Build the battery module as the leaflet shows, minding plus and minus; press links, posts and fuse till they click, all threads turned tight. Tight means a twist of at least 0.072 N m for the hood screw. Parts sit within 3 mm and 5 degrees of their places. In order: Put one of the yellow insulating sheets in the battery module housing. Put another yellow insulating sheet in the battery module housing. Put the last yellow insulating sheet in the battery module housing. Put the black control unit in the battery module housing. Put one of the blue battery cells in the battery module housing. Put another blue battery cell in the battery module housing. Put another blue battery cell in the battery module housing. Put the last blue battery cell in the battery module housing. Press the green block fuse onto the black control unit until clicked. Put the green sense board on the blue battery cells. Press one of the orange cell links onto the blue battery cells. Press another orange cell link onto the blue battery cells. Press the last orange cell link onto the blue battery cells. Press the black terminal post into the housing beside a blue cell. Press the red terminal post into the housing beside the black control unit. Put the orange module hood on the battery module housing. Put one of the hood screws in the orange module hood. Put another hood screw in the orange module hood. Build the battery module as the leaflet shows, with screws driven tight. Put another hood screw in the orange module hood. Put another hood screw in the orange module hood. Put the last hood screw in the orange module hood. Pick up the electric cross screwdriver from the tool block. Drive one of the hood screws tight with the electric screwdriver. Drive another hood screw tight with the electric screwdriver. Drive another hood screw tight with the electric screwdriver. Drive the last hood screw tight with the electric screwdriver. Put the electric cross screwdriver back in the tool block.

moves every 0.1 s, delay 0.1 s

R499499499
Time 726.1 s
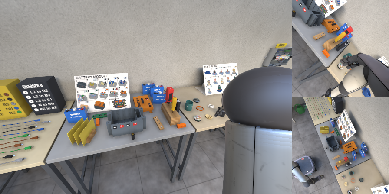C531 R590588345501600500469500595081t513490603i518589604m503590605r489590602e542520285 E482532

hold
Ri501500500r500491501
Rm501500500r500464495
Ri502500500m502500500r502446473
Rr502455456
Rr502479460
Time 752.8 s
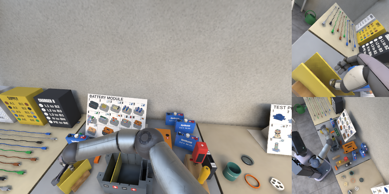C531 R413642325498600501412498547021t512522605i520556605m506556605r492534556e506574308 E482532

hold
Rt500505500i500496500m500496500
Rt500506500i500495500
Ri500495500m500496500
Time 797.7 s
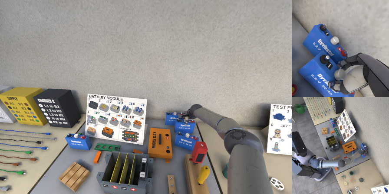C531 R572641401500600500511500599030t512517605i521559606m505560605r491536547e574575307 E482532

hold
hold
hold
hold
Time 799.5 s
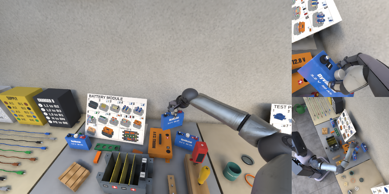C531 R539607379505600501466500594030t512517605i521559606m505560605r491536547e587564294 E482532

R432497453499473498500e492497507
R432497453499473498500
R432497453499474497500
R432497453499474497500
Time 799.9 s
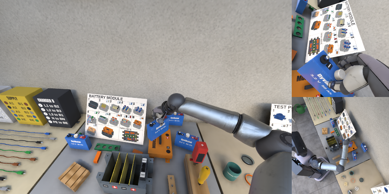C531 R517607364507600503439502579030t512517605i521559606m505560605r491536547e585563296 E482532

R432496453499474497500
R433496453498474497500e467489519
R433496454498474496500e463490520
R433497454498474496500
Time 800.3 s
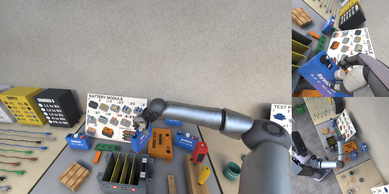C531 R494607349510599504418506557030t512517605i521559606m505560605r491536547e576558302 E482532

R434497454498474496500
R435497455498475497500
R439499457498476497500e449497515
R453505466498482498500e459503512
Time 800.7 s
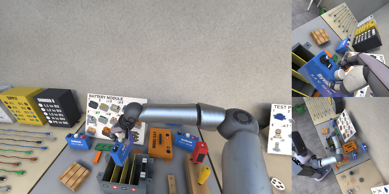C531 R472608335513599505405511530030t512517605i521559606m505560605r491536547e561555308 E482532

R469512477498488499500e472508509
R485511488499494499500e484506505
Re494502502
hold
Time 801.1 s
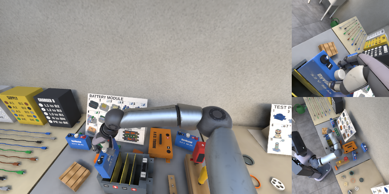C531 R460611326514599505402514513030t512517605i521560606m505560605r491536547e550556312 E482532

R500497498
hold
hold
R500497499
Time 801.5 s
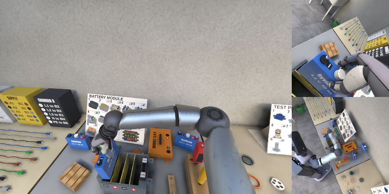C531 R459612326515599506402514512030t512517605i521560606m505560605r491536547e549557312 E482532

R499499498501501500500
R499500498502502499500
R498501497
R499501497502501499500
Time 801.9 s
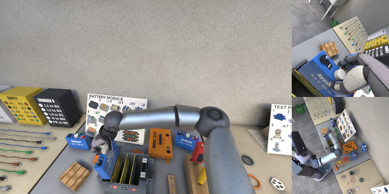C531 R459613326515599506402514513030t512517605i521560606m505560605r491536547e549557312 E482532

R499502497
R500502498
R500502498
R499501497
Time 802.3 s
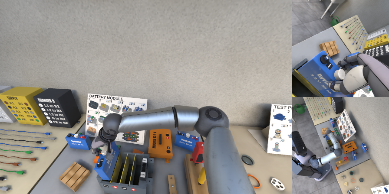C531 R459615326515599507402514514030t512517605i521560606m505560605r491536547e548556312 E482532

R499500495499501500500
R499499495497501500500
R500499498495500500500
R500499502495500501500
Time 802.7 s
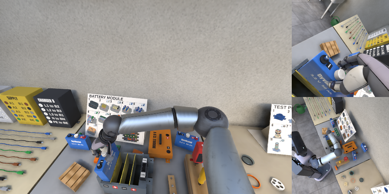C531 R459616325515599506402514515030t512517605i521560606m505560605r491536547e548557312 E482532

R498498503496500501500
R497498503498500502500
R499498501499500503500
R503499499500500506500
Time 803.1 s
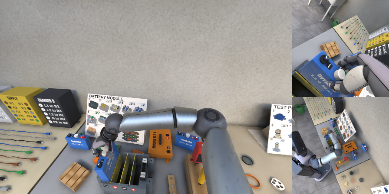C531 R458617326514599501402514514030t512517605i521559606m505560605r491536547e548559313 E482532

R506499499501500507500
R507500498501500507500
R507500498501500507500
R506500498501500507500
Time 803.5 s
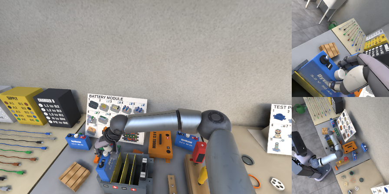C531 R460618326507600501401507514030t512517605i521559606m505560605r491536547e552561313 E482532

R504499498
Rt505536485i497480493m500483494
hold
hold
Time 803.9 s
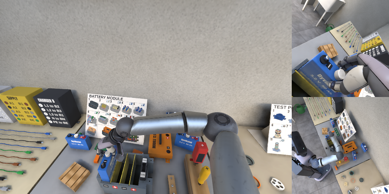C531 R461619326501600502401501514030t512517605i521559606m505560605r491536547e556562312 E482532

hold
hold
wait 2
R500496497
hold
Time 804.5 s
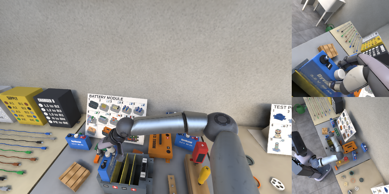C531 R461619326501600502401501514030t513517605i521559606m507560606r491536547e557562312 E482532

hold
R500496498
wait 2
R500505499500501501500
R500514499500502502500
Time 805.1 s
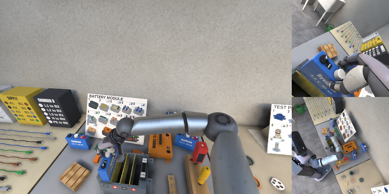C531 R462619326501600502401501514030t513517605i521559606m507560606r491536547e557562312 E482532

R501523499e499514503
R500526499e499514503
R500528499t506536485m498483493
R499527498500500500500
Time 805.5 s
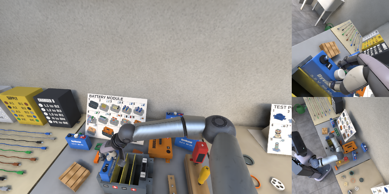C531 R462626327500600501401499516030t512518605i521559606m507560606r491536547e557566313 E482532

R499522498
R499515498
R500507498
hold
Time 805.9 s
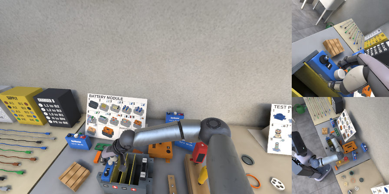C531 R462636327500600501401499515030t513517605i521559606m507560606r491536547e555569314 E482532

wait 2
Rt505533487i497481494m498484494
Rt505527491i497484495m498487495
Rt505523493i497487496m499489496
Rt504520495i498488497m499491497
Rt504518495i498489497m500492497
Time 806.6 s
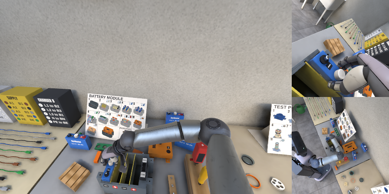C531 R462636326500600501401499515031t513517605i520560606m505560606r491536547e555569314 E482532

R499499499t503513497i499492498m500494498
Rt501505499i500497499m500498499
Rt500499500i500501500m500501500
Rt499498500i500503500m500503500
R500501498t499495500i500506500m500505500
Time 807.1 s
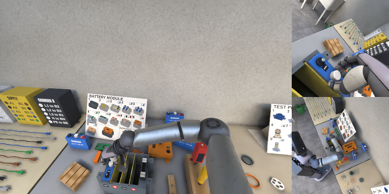C531 R461636327499600502401499515029t514517604i520559605m506560605r491536547e555569314 E482532

Rt500494500i500506500m500505500
Rt500496500r500499504
Rt500499500i500502500m500501500r500498505
Rt500501500r500498506
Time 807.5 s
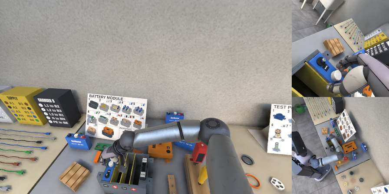C531 R462636327499600501401499515041t513512605i520565605m506565605r491535549e555569314 E482532

Ri500499500r500499504
Rt499502500r500500503
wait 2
Rr500500501
hold
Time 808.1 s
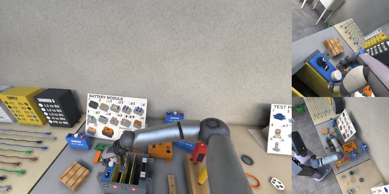C531 R462636327499600501401499515038t512514605i520564605m506565605r491534555e555569314 E482532

hold
hold
R499500500
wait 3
R499487499
R502475500500501500500i500501500
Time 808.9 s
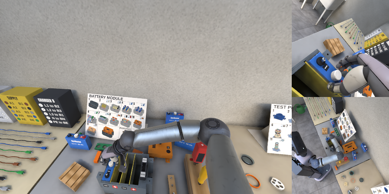C531 R462636327499600501401499515038t512514605i520564605m506565605r491534555e555569314 E482532

R516465506500508500500e520486492
R533466513500517500500t500499500m499501500e535486486
R553476521500527500500i500501500e548492480
R566488526500533500500t500498500i500501500m500502500
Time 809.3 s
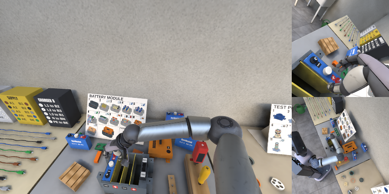C531 R466627329500600501403499523039t512514605i520565605m506565605r491534555e561565312 E482532

R574497529499537500500i500501500
R576500531499538500500i500502500
R576500531500539500500
R575500531500539500500t500498500i500502500m500501500e542515467
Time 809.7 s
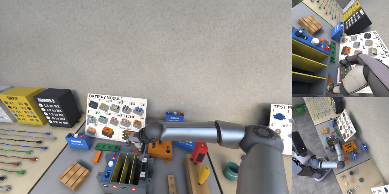C531 R493625340499600501423499564042t512512605i520567605m506567606r491534555e579565303 E482532

R575501531500539500500e538517467
R576501531500538500500i500501500m500502500
R576501531499538499500i500501500
R576501531499538499500t501498500i500502500m500502500
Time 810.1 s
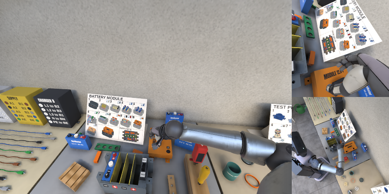C531 R519625350499600501459499591045t512511605i520568605m506568605r491534555e592570292 E482532

R576501531499539499500
R576501532500539499500
R576500532500539499500t500499500m500501500
R572502530500537499500t500499500i500501500
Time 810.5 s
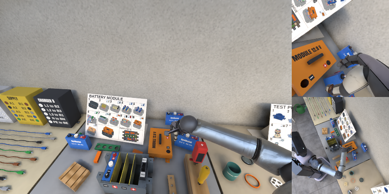C531 R541626360499600500497500600048t513509605i520570605m506570605r491534555e597574285 E482532

R559507524500530499500
R542513517500522499500
R523512509
hold
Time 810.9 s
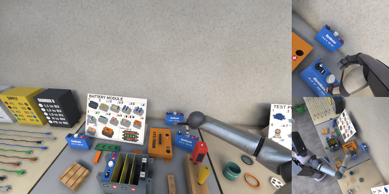C531 R564629369500600500536500593049t513508605i520570605m506570605r491534555e598574284 E482532

R502502501501501500500
hold
hold
hold
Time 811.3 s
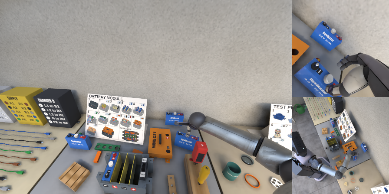C531 R566630370500600500538500592049t513508605i520571605m506570605r491534555e598574284 E482532

R499506499
R499514499
R499521499
R499523499
R499522499
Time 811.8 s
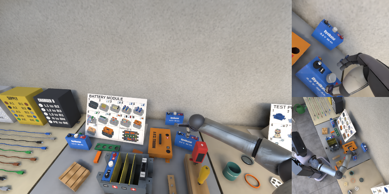C531 R566634370500600500538500592049t513508605i520571605m506570605r491534555e597575285 E482532

R498518498
R499511498
R499505499
hold
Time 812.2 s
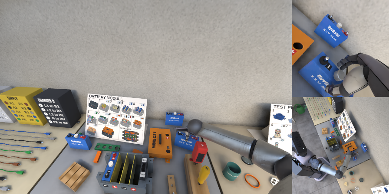C531 R565640369500600500538500592049t513508605i520571605m506570605r491534555e597575286 E482532

Rt500504500i500496500m500496500
Rt500505500i500495500m500495500
Rm500495500
Rt500504500i500495500m500495500
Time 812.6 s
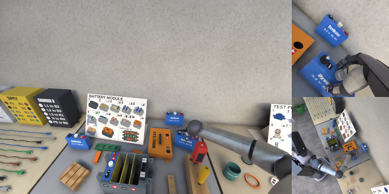C531 R566641369500600500538500592044t513511605i520568605m506567605r491534555e597576286 E482532

Rt500504500i500495500m500494500
Rt500504500i500495500m500495500
Rt500504500i500494500m500494500
Rt500499500i500494500m500499500
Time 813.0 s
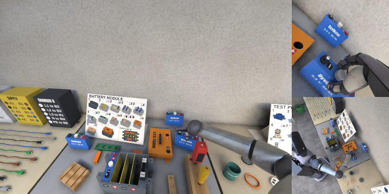C531 R566641369500600500538500592035t513515605i520562605m506562606r491534555e597576286 E482532

Rt500507499i500497499m500496499
Rt501521495i499491497m499490496r500500498
Rt503533489i498485496m499484494
Rt503534487i498483495m499483493r500500497
Rt504534487i498482495m499481493
Rr500500498
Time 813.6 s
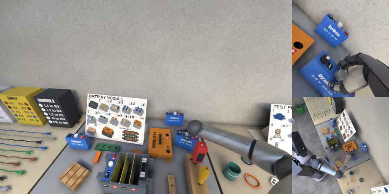C531 R566641369500600500538500592030t513517604i520560605m505560605r491534553e597576286 E482532

Rr500500498
Rt503534486r500500498
hold
Rt503535486r500501498
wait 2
R498484499500499500500r500501498
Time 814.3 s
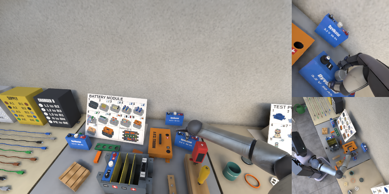C531 R566641369500600500538500592030t513517604i520559605m505559606r491535549e597576286 E482532

R496468498500498500500
R489446495500493500500
R479432488501487501500
R466428479502478501500
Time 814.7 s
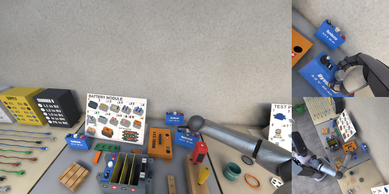C531 R564631368500600500534500594030t513517604i520560605m505560606r491536547e597575283 E482532

R454437472502471502500
R444452466503464502500
R437466462503459502500
R433475460504456502500
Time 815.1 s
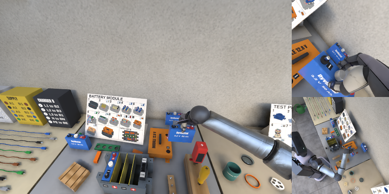C531 R551614361498600501507499600030t513517604i520560605m505560606r491536547e600574279 E482532

R431481459504455502500
R430483459505455502500
R430484459505455502500e493492512
R430483459506455502500e489490517
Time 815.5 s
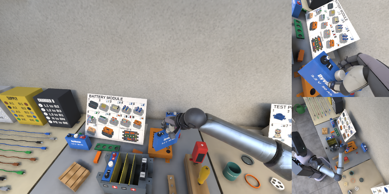C531 R526607347494600504451493587030t513517604i520559605m505559606r491536547e600573279 E482532

R430484458506455502500
R430483459506455501500
R431486459506455501500
R436498462506458501500
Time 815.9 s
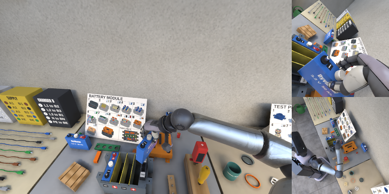C531 R506603335491599507418489556030t513517604i520559605m505559606r491536547e595568286 E482532

R443513466505464501500
R460525476504475501500
R477529486502486501500
R491521494
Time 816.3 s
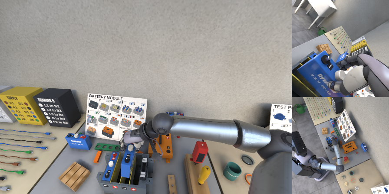C531 R487606324488599508402487516030t513517604i520559605m505560606r491536547e586563296 E482532

R498511497
hold
hold
hold
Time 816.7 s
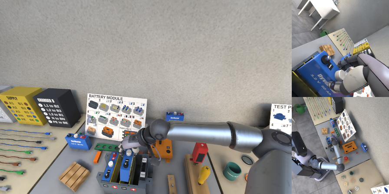C531 R485612323487599508402486511030t513517604i520559605m505559606r491536547e584564298 E482532

hold
R498498497504500500500
R497500495506501500500
R496499495506500500500
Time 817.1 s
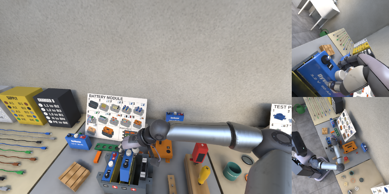C531 R484612323487599510402486510030t513517604i520559605m505559606r491536547e584564298 E482532

Re502503500
hold
R500497498
hold
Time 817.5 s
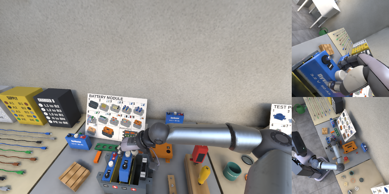C531 R484613323487598514402485510030t513517604i520559605m505559606r491536547e584565298 E482532

hold
R500496498501500501500
R500496498503500501500
R500498498
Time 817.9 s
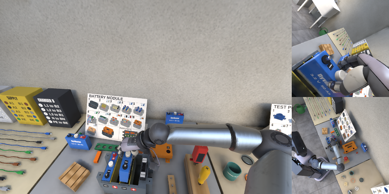C531 R484613323487598514402485510030t513517604i520559605m505559606r491536547e584565298 E482532

R500500498
R500501497
R500502497
R499501496
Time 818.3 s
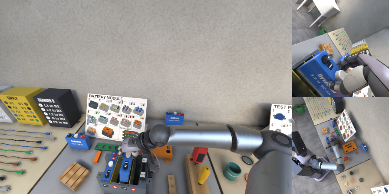C531 R484614323486598516402484510030t513517604i520559605m505559606r491536547e585566298 E482532

R499500495499500500500
R499499496498500500500
R500499499496500500500
R500499502495500501500
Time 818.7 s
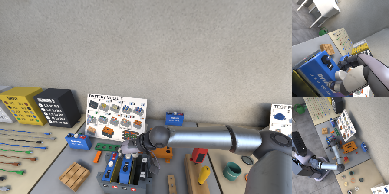C531 R484616322486598515402485510030t513517604i520559605m505559606r491536547e585566298 E482532

R502499503495500500500
R502498502
R500498500498500496500
R496498500500501494500
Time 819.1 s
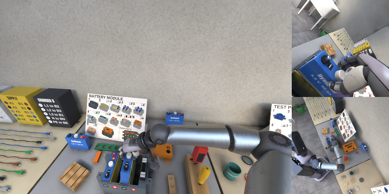C531 R485616323486599509402485511030t513517604i520559605m505559606r491536547e584567298 E482532

R493499500500501493500i497482494m500482491
R492500500500500493500
R492500500500500494500
R493500500500500494500
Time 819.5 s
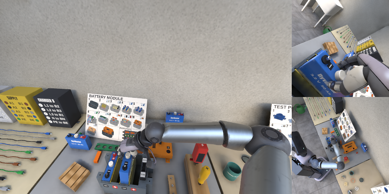C531 R483617323494599509401493511030t513517604i519559605m506559606r491536547e581564301 E482532

R494499499500500495500
hold
R498497498
hold
